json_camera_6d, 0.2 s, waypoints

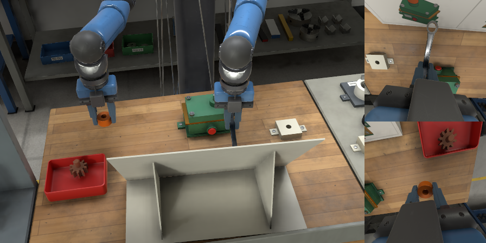R -208 -10 1072, 4 72 70, -99 12 -7, 37. L 132 3 1067, 5 72 70, -100 1 5, 14. Base. Camera 839, -4 -72 -70
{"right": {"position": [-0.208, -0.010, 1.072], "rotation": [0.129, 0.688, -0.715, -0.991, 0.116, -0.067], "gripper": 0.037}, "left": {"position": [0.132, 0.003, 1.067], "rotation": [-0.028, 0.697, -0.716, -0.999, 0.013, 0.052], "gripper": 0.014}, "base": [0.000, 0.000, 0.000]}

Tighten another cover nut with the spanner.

{"right": {"position": [-0.208, -0.011, 1.072], "rotation": [0.123, 0.686, -0.717, -0.992, 0.116, -0.059], "gripper": 0.027}, "left": {"position": [0.112, 0.000, 1.071], "rotation": [-0.341, 0.665, -0.664, -0.939, -0.213, 0.268], "gripper": 0.000}, "base": [0.000, 0.000, 0.000]}
